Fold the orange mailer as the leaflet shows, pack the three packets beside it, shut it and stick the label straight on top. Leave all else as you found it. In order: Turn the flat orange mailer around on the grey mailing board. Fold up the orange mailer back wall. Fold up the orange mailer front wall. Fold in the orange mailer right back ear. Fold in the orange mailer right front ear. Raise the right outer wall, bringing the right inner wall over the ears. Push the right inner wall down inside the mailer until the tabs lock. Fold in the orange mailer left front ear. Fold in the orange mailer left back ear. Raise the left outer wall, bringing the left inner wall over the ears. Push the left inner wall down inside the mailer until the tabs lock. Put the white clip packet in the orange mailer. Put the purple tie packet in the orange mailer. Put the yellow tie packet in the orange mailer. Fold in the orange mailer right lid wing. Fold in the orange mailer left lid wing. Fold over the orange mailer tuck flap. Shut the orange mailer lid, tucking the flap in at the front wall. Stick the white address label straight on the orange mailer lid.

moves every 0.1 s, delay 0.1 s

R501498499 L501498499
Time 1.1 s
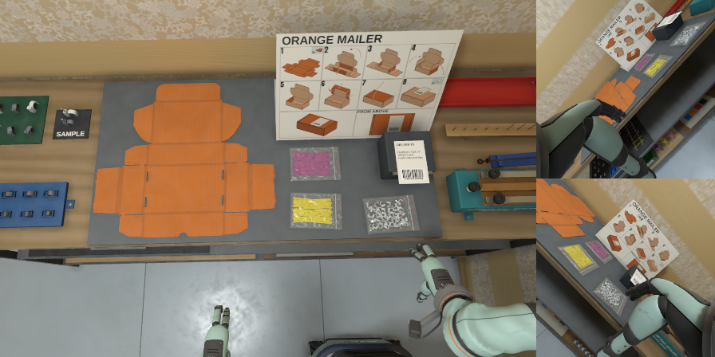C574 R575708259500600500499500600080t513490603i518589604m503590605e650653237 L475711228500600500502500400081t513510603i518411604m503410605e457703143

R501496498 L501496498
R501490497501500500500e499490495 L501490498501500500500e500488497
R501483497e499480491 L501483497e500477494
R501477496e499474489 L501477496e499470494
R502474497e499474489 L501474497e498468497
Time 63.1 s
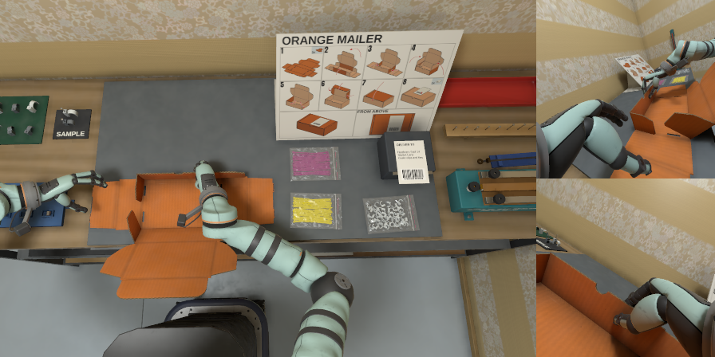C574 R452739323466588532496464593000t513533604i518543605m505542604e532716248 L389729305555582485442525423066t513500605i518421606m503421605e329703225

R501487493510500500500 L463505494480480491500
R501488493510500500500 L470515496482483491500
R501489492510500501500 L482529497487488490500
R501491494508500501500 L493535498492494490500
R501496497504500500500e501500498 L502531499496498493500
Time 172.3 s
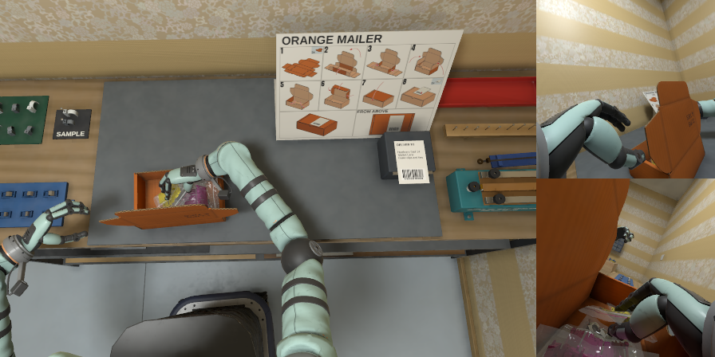C574 R435741309455580460411456512027t513514606i519554608m503553608e516713266 L397709286579558521481555419042t513488604i518434605m503433605e355728193

Ri498517497
Rt500488497i498511497m500511497
Rt500489497
Rt499490497
Rt499492497
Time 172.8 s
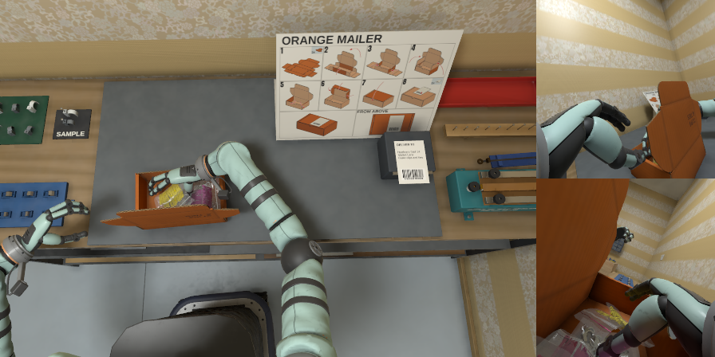C574 R435741309455580460411456512080t514492604i518588605m503589605e516713266 L396709286579558521481555419042t513488604i518434605m503433605e355728193

Rt499494497
hold
hold
Rt500496499
Rt500497499
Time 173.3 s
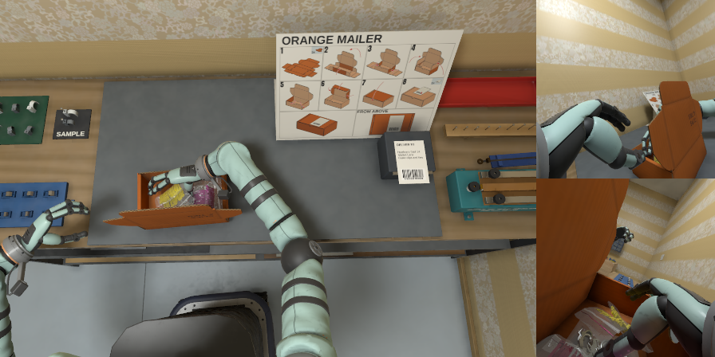C574 R435741309455580460411456512080t514487602i518589604m503590605e516713266 L396709286579558521481555419042t513488604i518434605m503433605e355728193

R501499499t500498499
Rt500499499
hold
Rt500499499
Rt500499499
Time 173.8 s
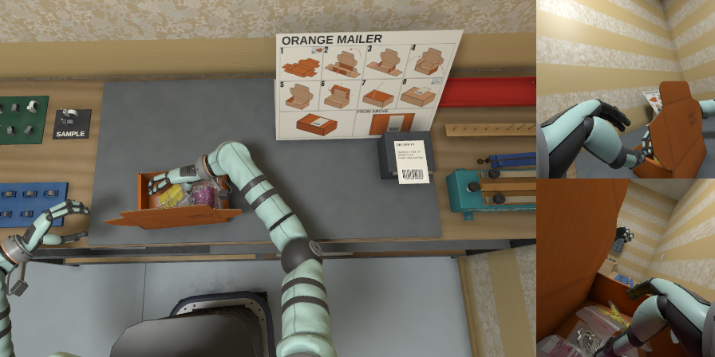C574 R435741309455580460411456512080t514488602i518589604m503590605e516713266 L396709286579558521481555419042t513488604i518434605m503433605e355728193

Rt501499500
Rt502499500
Rt500499500
Rt501500500
Rt502500500
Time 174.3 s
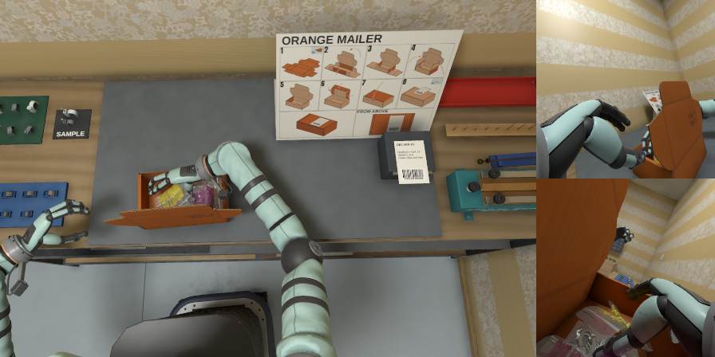C574 R435741309455580460411456512080t515488602i518589604m503590605e516713266 L396709286579558521481555419042t513488604i518434605m503433605e355728193

hold
hold
Rt501500500
hold
hold
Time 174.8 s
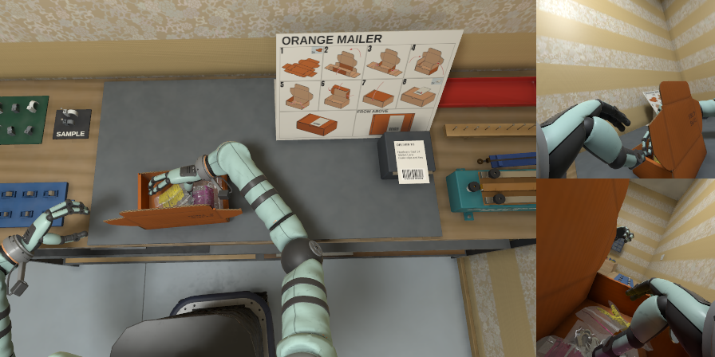C574 R435741309455580460411456512080t517489602i518589604m503590605e516713266 L396709286579558521481555419042t513488604i518434605m503433605e355728193

hold
hold
Rt500501500
hold
hold
hold
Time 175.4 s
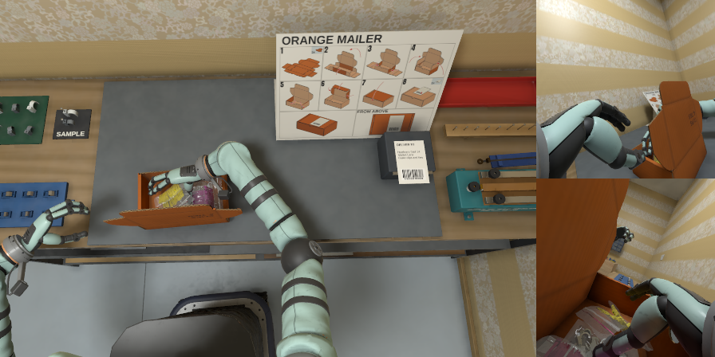C574 R435741309455580460411456512080t517490603i518589604m503590605e516713266 L396709286579558521481555419042t513488604i518434605m503433605e355728193

Rt499500500
hold
hold
R501493499t497507502i500496501m500496500
R501487499t497513502i500491501m500490500
R503486500502500499500t497514501i500488501m500488500
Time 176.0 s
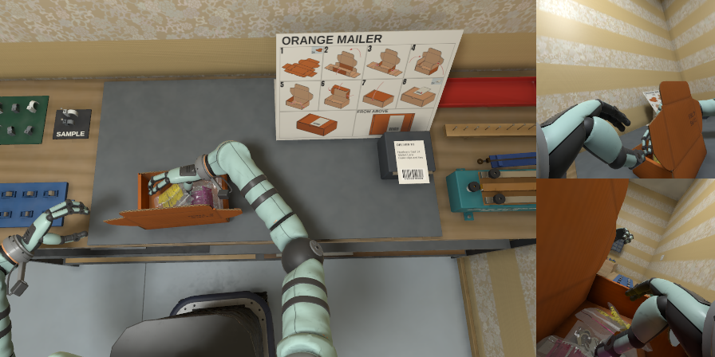C574 R435739309455580460411456512080t515494604i518586605m503587605e516713266 L396709286579558521481555419042t513488604i518434605m503433605e355728193

R505488502504499498500t499510500i500488500m500488500
R508492504507499497500t499507500i500490500m500489500
R511496505510499496500t500502500i500497500m500496500
R512497505511498496500t500502500i500499500m500499500
R513498506511498496500t500502500m500499500
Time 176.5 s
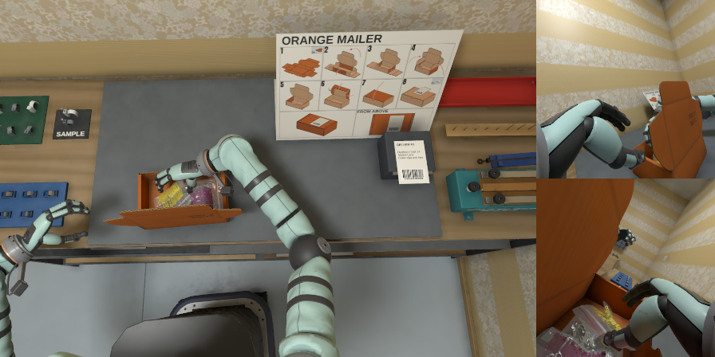C574 R439736312460587470409460505052t513508605i518572606m503572605e520711268 L396709286579558521481555419042t513488604i518434605m503433605e355728193

R512500506510498496500t500503500i500498500
R511502505509499496500t500501500m500498500
R508505503507499497500t500502500
R504509500t500502500i500499500
R501512499t500499500m500499500
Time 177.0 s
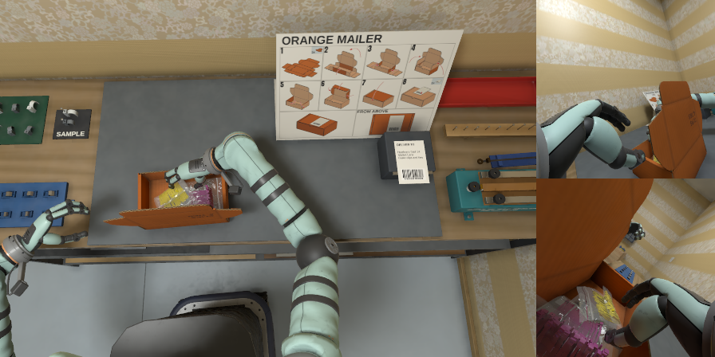C574 R445738315467593484406466496048t513510605i518570606m503571605e524710268 L397709286579558521480555419042t513488604i518434605m503433605e355728193

R500512499
R500512499
R501511499
R501506499
Rt499497500
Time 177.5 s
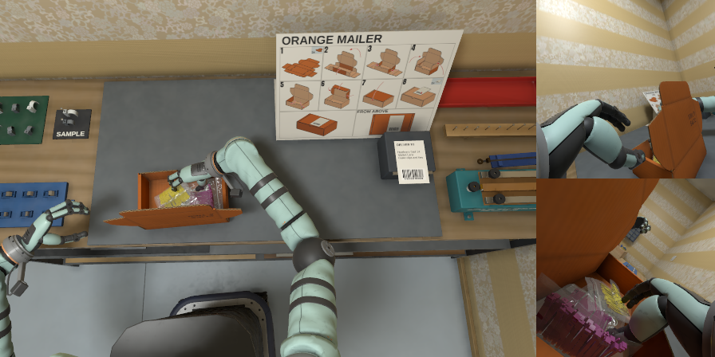C574 R445744315467593484406466496045t514512604i518570606m503570605e522712267 L397709286579558521480555419042t513488604i518434605m503433605e355728193

R500503499500500500500t499495500
hold
Rt498493500
hold
R500504499t498492500 L506500500500502501500
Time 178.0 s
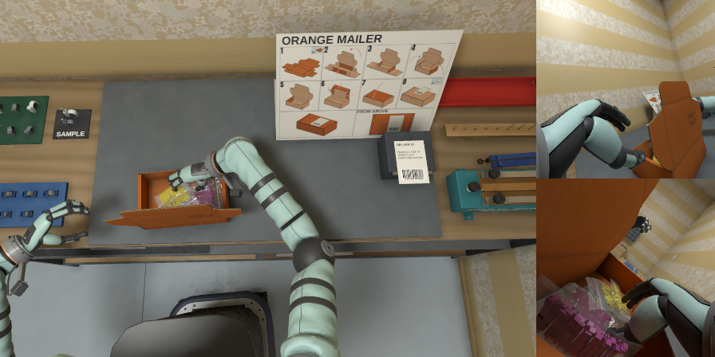C574 R445744315468593484406467496045t514512604i518570606m503570605e522712267 L397709286579558521480555419042t513488604i518434605m503433605e355728193

R500505499t498492500 L520504502501506504500
R501506499 L531506504502510506500
R501507499t497491501 L532506505503514508500
L528505505504517509500
Rt497489501 L523503505506520509500e495493535
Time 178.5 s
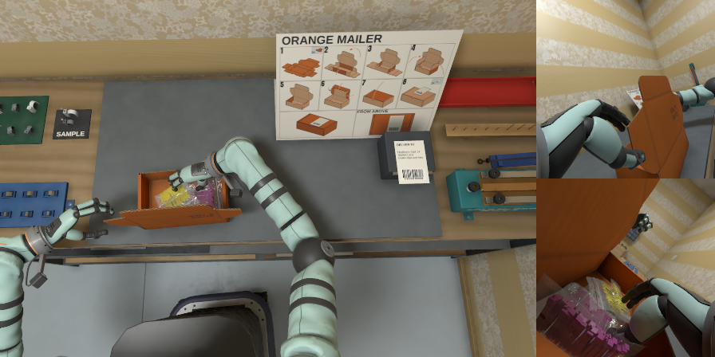C574 R445745315468593484406467496044t513513604i518570606m503570605e522712267 L409713287575565509461555426042t513488604i518434605m503433605e355728201

Rt497488500 L518502504507521510500e495491536
Rt498487500 L513500504509521510500e495490534
L509499504511520509500
Rt498487500 L507498504513519508500
Rt499487500 L506497504514519507500
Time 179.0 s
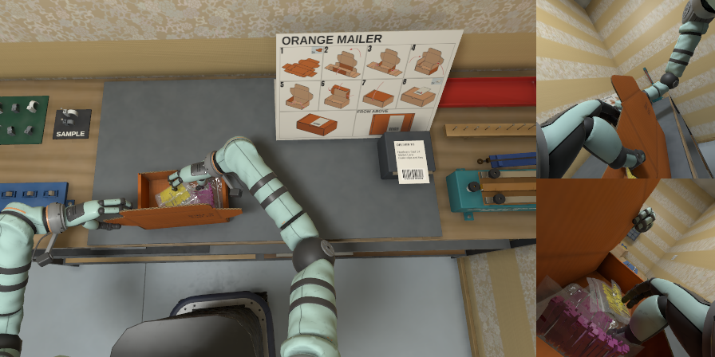C574 R445744315468593484406467496046t512512605i518570606m503570605e522711267 L417714289563578494428555459042t513488604i518434605m503433605e352723219

Rt499486499 L505497504514519506500
L505498506515518505500
L507498509515517504500t498498500
L511499512509514503500i501499500
Rt500487500 L514501515496507504500t496497500
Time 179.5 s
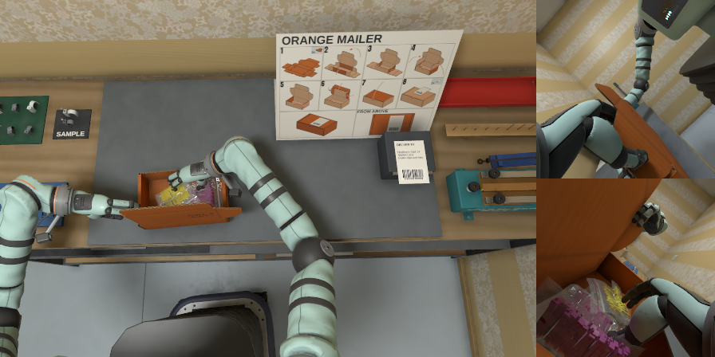C574 R444744315468594485406467496048t511509604i518570606m503570605e522711267 L419714292554584497416554501044t516490604i517434605m503433605e353718233

Rt501487500 L515503515485501505500t495496500
L514504512479497505500t498495500i500502500m500501500
L513505510476495503500t500490499i500506499m500503499e509492516
Rt501488499 L512505508475493501500t500498500i499500500m501500500e509496511
L512505506475493500500t500499500i500498500m500499500e507498508
